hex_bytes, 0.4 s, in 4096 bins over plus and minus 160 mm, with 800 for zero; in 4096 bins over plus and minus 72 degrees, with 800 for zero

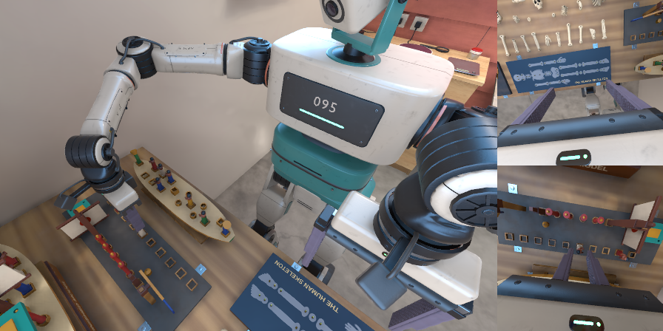R -294 570 328, 0 100 0, -78 0 63, 33. L 163 378 112, 0 100 0, -78 0 63, 128. Base. Camera 644, 2 72 69, 100 -3 0

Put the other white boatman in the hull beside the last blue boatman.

8088079A280780A81CBE5800800800800800800000800800800
